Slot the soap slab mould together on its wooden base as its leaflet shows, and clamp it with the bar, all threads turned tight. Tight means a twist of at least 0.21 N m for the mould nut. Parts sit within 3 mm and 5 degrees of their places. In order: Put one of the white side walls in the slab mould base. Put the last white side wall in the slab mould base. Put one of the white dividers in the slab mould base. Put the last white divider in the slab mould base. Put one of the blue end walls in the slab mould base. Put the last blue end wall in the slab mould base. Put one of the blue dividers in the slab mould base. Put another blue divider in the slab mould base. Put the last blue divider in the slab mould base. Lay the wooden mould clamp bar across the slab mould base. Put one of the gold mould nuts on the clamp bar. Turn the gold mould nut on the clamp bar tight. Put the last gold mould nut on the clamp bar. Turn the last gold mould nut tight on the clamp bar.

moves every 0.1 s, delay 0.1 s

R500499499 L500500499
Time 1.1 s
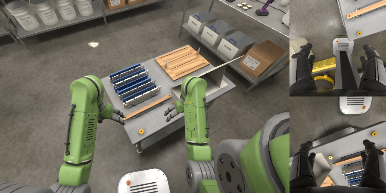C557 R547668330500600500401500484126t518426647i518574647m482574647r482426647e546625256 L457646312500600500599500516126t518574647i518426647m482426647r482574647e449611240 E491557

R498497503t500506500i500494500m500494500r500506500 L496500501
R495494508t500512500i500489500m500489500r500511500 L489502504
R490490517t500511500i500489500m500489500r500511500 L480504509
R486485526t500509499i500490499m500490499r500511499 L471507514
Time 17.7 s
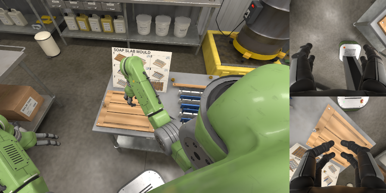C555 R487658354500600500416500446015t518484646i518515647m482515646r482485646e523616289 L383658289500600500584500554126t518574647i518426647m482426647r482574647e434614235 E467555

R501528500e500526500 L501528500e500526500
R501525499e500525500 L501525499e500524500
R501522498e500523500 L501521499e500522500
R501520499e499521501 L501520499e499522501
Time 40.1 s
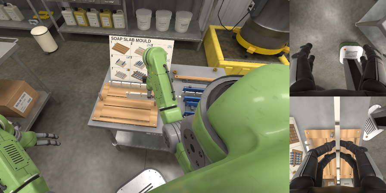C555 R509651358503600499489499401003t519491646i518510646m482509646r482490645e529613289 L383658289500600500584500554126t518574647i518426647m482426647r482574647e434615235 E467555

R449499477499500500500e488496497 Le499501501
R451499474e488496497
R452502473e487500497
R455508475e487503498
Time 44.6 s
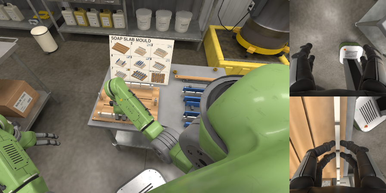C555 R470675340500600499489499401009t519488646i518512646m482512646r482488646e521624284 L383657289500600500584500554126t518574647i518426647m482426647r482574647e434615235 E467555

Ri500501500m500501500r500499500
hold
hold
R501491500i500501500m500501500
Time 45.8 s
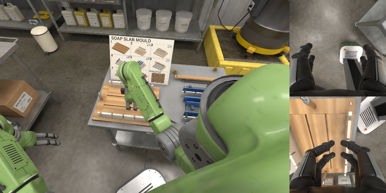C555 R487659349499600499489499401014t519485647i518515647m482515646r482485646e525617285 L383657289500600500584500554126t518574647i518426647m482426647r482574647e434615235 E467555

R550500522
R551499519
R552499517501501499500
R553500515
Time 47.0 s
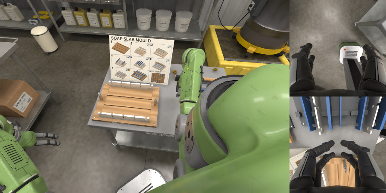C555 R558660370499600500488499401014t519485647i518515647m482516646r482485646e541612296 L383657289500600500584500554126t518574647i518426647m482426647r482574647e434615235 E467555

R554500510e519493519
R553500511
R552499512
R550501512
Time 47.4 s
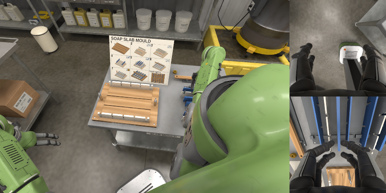C555 R578660374499600499488499401014t519485647i518515647m482516646r482485646e548609303 L383658289500600500584500554126t518574647i518426647m482426647r482574647e433615235 E467555

R545505510
R533509507
R521512505
R511512502
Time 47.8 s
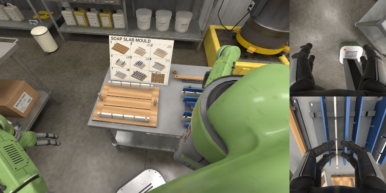C555 R595664378499600499488499401014t519485647i518515647m482516646r482485646e557607311 L383658289500600500584500554126t518574647i518426647m482426647r482574647e433615235 E467555

R504509500
R500506500
R500504500
hold
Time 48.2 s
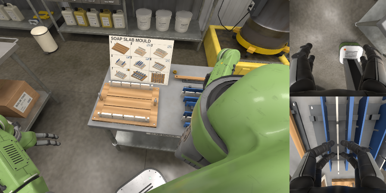C555 R598668379500600500488500401014t519485647i518515647m482516646r482485646e559608312 L383658289500600500584500554126t518574647i518426647m482426647r482574647e433615235 E467555

hold
R499499498
hold
R499500499
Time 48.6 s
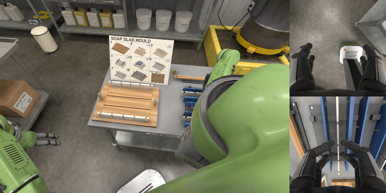C555 R598668379500600500488500401014t519485647i518515647m482516646r482485646e559609312 L383658289500600500584500554126t518574647i518426647m482426647r482574647e433615235 E467555

R499504499
R500508498
R500512498
R500513499501501500500
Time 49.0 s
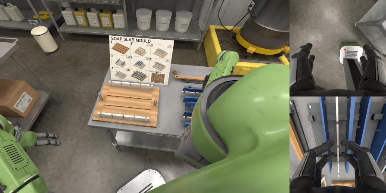C555 R598672378500600500488500401014t519485647i518515647m482516646r482485646e559610312 L383658289500600500584500554126t518574647i518426647m482426647r482574647e433615235 E467555

R500512499
R500509498
hold
R499500499
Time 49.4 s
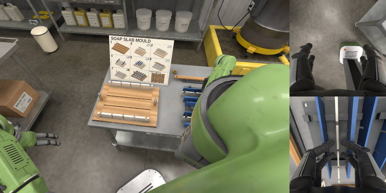C555 R598676378500600500487500401014t519485647i518515647m482516646r482485646e559612311 L383658289500600500584500554126t518574647i518426647m482426647r482574647e433615235 E467555

hold
Rt500503500i500497500m500498500r500502500
Rt500505500i500495500m500495500r500504500
Rt500505500i500495500
Rt500505500i500495500m500495500r500505500
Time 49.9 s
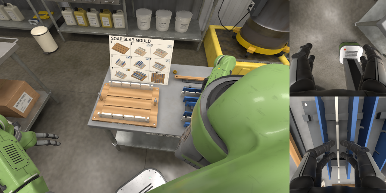C555 R598676379500600500487500401010t519487647i518513647m482514647r482486646e559612311 L383658289500600500584500554126t518574647i518426647m482426647r482574647e433615235 E467555

Rt500505500i500495500m500495500r500504500
Rt500505500i500494500m500495500r500505500
Rt500500499i500499500m500499500r500505500
Rt500507497i500490496m500491496r500508497
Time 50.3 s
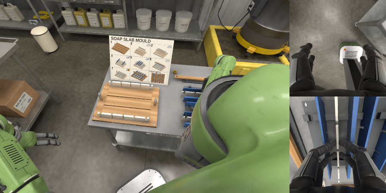C555 R598676379500600501487501401002t519491647i518509648m482510647r482491647e559612311 L383658289500600500584500554126t518574647i518426647m482426647r482574647e433615235 E467555

Rt500520489i500471483m500473484r500526485
Rt500531480i500458468m500459469r500539470
Rt500533476i500454462m500456464r500543464
Rt500533477r500542465
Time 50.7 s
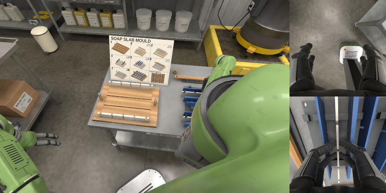C555 R598676379500600500487500401000t519493646i518508647m482508646r482493646e559612311 L383658289500600500584500554126t518574647i518426647m482426647r482574647e433615235 E467555

Rt500532478i500455463m500457466r500541467
hold
R500499499
R500498499
R500491499
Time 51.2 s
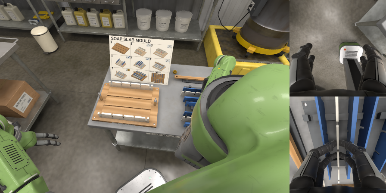C555 R598676379500600500488500401000t519494646i518508646m482508646r482494645e559612311 L383658289500600500584500554126t518574647i518426647m482426647r482574647e433615235 E467555

R500481499
R500469498500500500500
R498460498
R492455498
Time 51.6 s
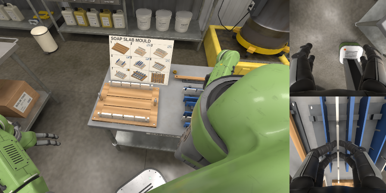C555 R597664378500600501488501401000t519494646i518508647m482508646r482494645e559608311 L383658289500600500584500554126t518574647i518426647m482426647r482574647e433615235 E467555

R483457498
R468470499
R454485499499500500500
R447494499
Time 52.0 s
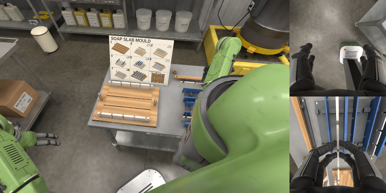C555 R585651379501600501488501401000t519494646i518508647m482507646r482494645e553604309 L383658289500600500584500554126t518574647i518426647m482426647r482574647e433615235 E467555

R445498499499500500500
R445499499499500500500
R446499498e479501494
R447500498e481501495
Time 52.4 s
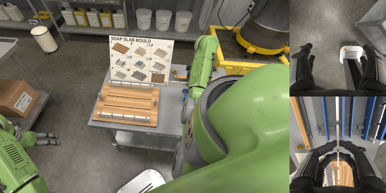C555 R561651379502600500488500401000t519494646i518508647m482507646r482494645e543606305 L383658289500600500584500554126t518574647i518426647m482426647r482574647e434615235 E467555

R446500499e481502497
R446500499500500500500
R447499499
R447499499499499500500
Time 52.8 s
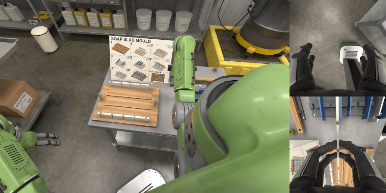C555 R541651379502600500488500401000t519494646i518508647m482507646r482494645e537607304 L383658289500600500584500554126t518574647i518426647m482426647r482574647e434615235 E467555

R447499499
R448499499
R448499499
R447498499
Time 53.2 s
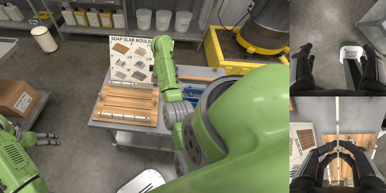C555 R517652379503600499489499401000t519494646i518508647m482507646r482494645e529608305 L383658289500600500584500554126t518574647i518426647m482426647r482574647e434615235 E467555

R447499499500500500500
R447499499
R447500499
R448504499
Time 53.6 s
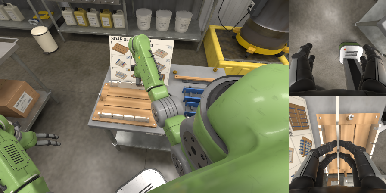C555 R494651379504600499489499401000t519494646i518508647m482507646r482494645e520607309 L383658289500600500584500554126t518574647i518426647m482426647r482574647e434615235 E467555

R452509499t500531479i500455462
R466521499
R481532499
R493532499
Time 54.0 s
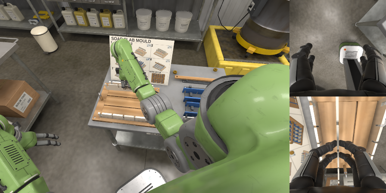C555 R476659379504600498489499401000t519494646i518508646m482507646r482494645e511609313 L383658289500600500584500554126t518574647i518426647m482426647r482574647e434615235 E467555

R500525500
R502517500
R502512499
R501507499
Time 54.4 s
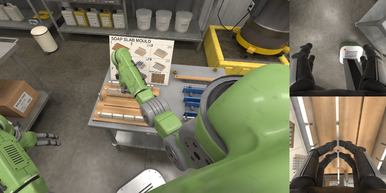C555 R475669379503600499489499401000t519494646i518508646m482507646r482494645e510614313 L383658289500600500584500554126t518574647i518426647m482426647r482574647e434615234 E467555

R501504499
hold
R501500499
hold
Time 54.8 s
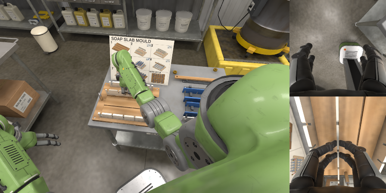C555 R475671379503600499489499401000t519494646i518508646m482507646r482494645e511616312 L383658289500600500584500554126t518574647i518426647m482426647r482574647e434615235 E467555

hold
R501502499500500499500
R501504498
R500505499
R500504499500500500500
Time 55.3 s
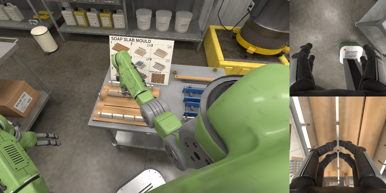C555 R475672379504600499489499401000t519494646i518508646m482507646r482494645e510616312 L383658289500600500584500554126t518574647i518426647m482426647r482574647e434615235 E467555

hold
R501500497
R501500497
R500500497
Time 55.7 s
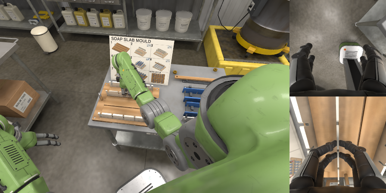C555 R475673378504600499489499401000t519494646i518508646m482507646r482494645e511617312 L383658289500600500584500554126t518574647i518426647m482426647r482574647e434615235 E467555

R498501499
R498501501500500501500
R499502501500500502500
R501502500500500502500
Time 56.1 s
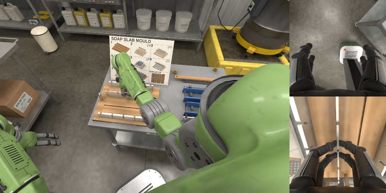C555 R474674379503600499488499401000t519494646i518508646m482507646r482494645e510617312 L383658289500600500584500554126t518574647i518426647m482426647r482574647e434615235 E467555

R502503499500500502500
R502503499
R502502499i500454461
hold
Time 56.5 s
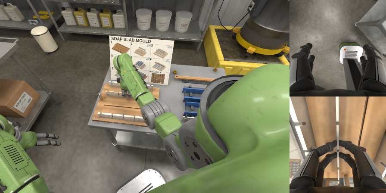C555 R475676379501600498489498401000t519494646i518508646m482507646r482494645e511618312 L383658289500600500584500554126t518574647i518426647m482426647r482574647e434615235 E467555

R501500499
hold
Rt500524486i500462473m500465477r500534477
Rt500509496i500485493m500487494r500513494
Rt500499500i500500501m500500501r500500501
Rt500499500i500501500m500501500r500499500
Rt500499500i500501500m500501500r500499500
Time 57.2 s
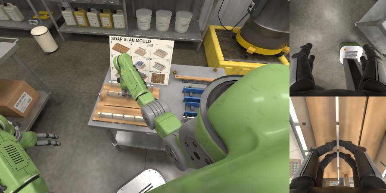C555 R475675379501600499488499401001t519492646i518509647m482509647r482492646e511618312 L383658289500600500584500554126t518574647i518426647m482426647r482574647e434615235 E467555

Rt500499499i500502499m500502499r500499499
Rt500495499i500506499m500505499r500495499
Rt500493500i500507499m500506500r500493500
Ri500505500r500494501
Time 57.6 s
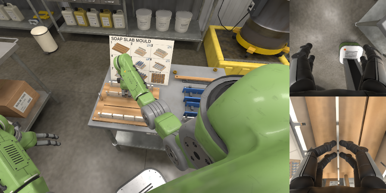C555 R475676379501600498488498401008t519488646i518513646m482512646r482489645e511618312 L383658289500600500584500554126t518574647i518426647m482426647r482574647e434615235 E467555

Rt500498501i500502500m500502501r500497501
hold
Ri500499500
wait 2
R500492499
R501482499
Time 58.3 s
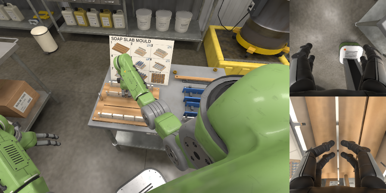C555 R475676379501600498488499401014t519485647i518515646m482515647r482484646e511618312 L383658289500600500584500554126t518574647i518426647m482426647r482574647e434615235 E467555

R503471499
R508465498
R525471495
R542483492500500500500
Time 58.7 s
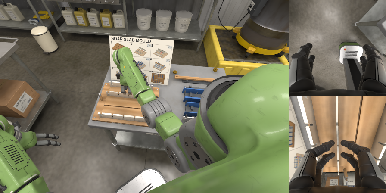C555 R476665378501600499488499401014t519485647i518515646m482515647r482484646e512614312 L383658289500600500584500554126t518574647i518426647m482426647r482574647e434615234 E467555

R551492491
R554497491
R554500491
R552500491
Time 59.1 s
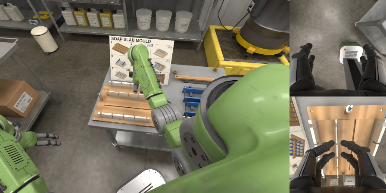C555 R496660375500600500488500401014t519485647i518515646m482515647r482484646e522615305 L383658289500600500584500554126t518574647i518426647m482426647r482574647e434615235 E467555

R552500490
R552500489
R552500488
R553500488
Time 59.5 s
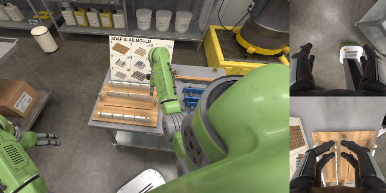C555 R518660371500600499488499401014t519485647i518515646m482515647r482484646e530616297 L383658289500600500584500554126t518574647i518426647m482426647r482574647e434615235 E467555

R552500487500501500500
R552500485
R551500483500500499500
R550500481
